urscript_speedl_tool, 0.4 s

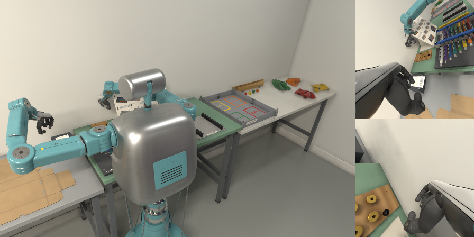R -454 831 1528, 14 97 17, -77 0 64, 18, tips 16 24 106, 17 70 107, 6 43 73. L -640 742 1090, 0 100 1, -18 1 -98, 17, tips 17 -25 107, 17 -69 108, 6 -44 74. Base. Camera 970, 3 50 86, 100 -5 0

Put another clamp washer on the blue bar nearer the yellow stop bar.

speedl(in_tool([0.042, -0.001, 0.186, 0.01, 0.00, 0.00]), a=5) # right
rq_move(215) # right
set_thumb([0.000, 0.006, -0.001]) # right
set_index([0.001, -0.001, 0.000]) # right
set_middle([0.003, -0.002, -0.001]) # right
speedl(in_tool([-0.001, 0.002, -0.002, 0.00, 0.00, 0.00]), a=5) # left
rq_move(212) # left
set_thumb([0.000, 0.000, 0.000]) # left
set_index([0.000, 0.000, 0.000]) # left
set_middle([0.000, 0.000, 0.000]) # left
set_base([0.000, 0.000, 0.000])
